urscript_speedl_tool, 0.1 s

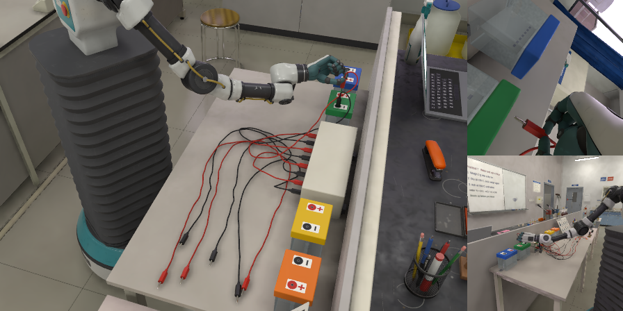R 384 834 1300, 85 0 -53, 53 -11 84, 0, tips 18 36 106, 19 53 108, 7 45 62, -10 42 56, -22 41 51. Base. Camera 1019, 0 67 74, 100 0 0

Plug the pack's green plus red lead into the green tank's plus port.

speedl(in_tool([-0.004, -0.005, 0.000, 0.00, 0.00, 0.00]), a=5)
rq_move(255)
set_thumb([0.000, 0.000, 0.000])
set_index([0.000, 0.000, 0.000])
set_middle([0.000, 0.000, 0.000])
set_ring([0.000, 0.000, 0.000])
set_little([0.000, 0.000, 0.000])
set_base([0.000, 0.000, 0.00])
